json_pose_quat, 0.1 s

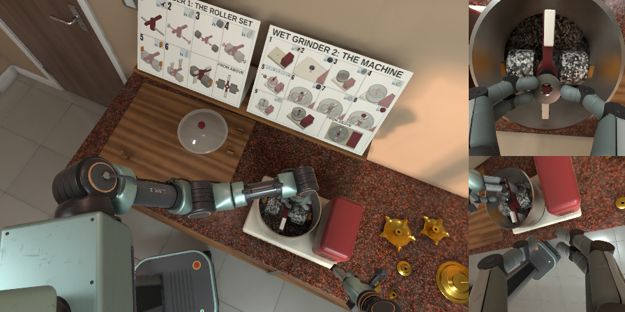R 650 -27 382, 3 44 -90, 68 -67 -31, 25, tips 0 -22 145, 12 20 147, -12 21 147. L 588 227 226, -1 -4 -100, -85 53 -1, 30, tips 0 26 130, 12 -19 130, -12 -25 131. Base. Camera 341 10 1300, 7 38 -92, 99 -17 0
{"right": {"position": [0.650, -0.027, 0.382], "rotation": [0.205, -0.909, -0.350, -0.094], "gripper": 0.025, "thumb": [0.000, -0.022, 0.145], "index": [0.012, 0.020, 0.147], "middle": [-0.012, 0.021, 0.147]}, "left": {"position": [0.588, 0.227, 0.226], "rotation": [0.014, 0.484, -0.875, 0.014], "gripper": 0.030, "thumb": [0.000, 0.026, 0.130], "index": [0.012, -0.019, 0.130], "middle": [-0.012, -0.025, 0.131]}, "base": [0.000, 0.000, 0.000]}

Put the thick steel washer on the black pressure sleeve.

{"right": {"gripper": 0.024, "thumb": [0.000, -0.021, 0.145]}, "left": {"position": [0.586, 0.224, 0.222], "rotation": [0.015, 0.484, -0.875, 0.014], "gripper": 0.015, "thumb": [0.000, 0.022, 0.129], "index": [0.012, -0.018, 0.130], "middle": [-0.012, -0.019, 0.129]}}
